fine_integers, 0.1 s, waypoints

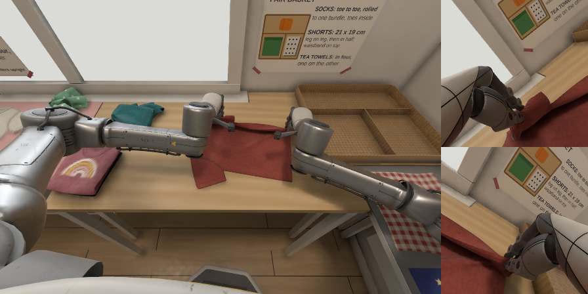R 677 -171 892, 37 -2 -93, 93 -4 37, 0, tips 17 40 135, 25 54 136, 6 54 137, -11 52 132. L 660 99 930, 38 -2 -93, -93 4 -38, 0, tips 17 -42 135, 27 -55 136, 5 -53 135, -11 -51 132. Base. Head 9 52. Camera 131 11 1425, 61 9 -79, 15 -99 0
67694,-17093,89205,20541,19654,3798,0,1681,4038,13477,2547,5427,13570,650,5397,13677,-1108,5180,13159,65997,9880,92963,-19723,20570,-4106,0,1713,-4235,13483,2658,-5459,13590,511,-5320,13472,-1104,-5142,13158,0,0,0,1498,9002

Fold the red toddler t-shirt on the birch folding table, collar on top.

66935,-17029,88961,20249,19368,4242,29,2353,8593,10928,1817,2860,12157,500,3871,12781,-1109,5201,13157,64062,10046,91814,-19937,20783,-3705,2,2377,-8750,10835,1770,-2793,12180,539,-4181,12823,-1105,-5136,13159,-72,-22,-1,1578,9012
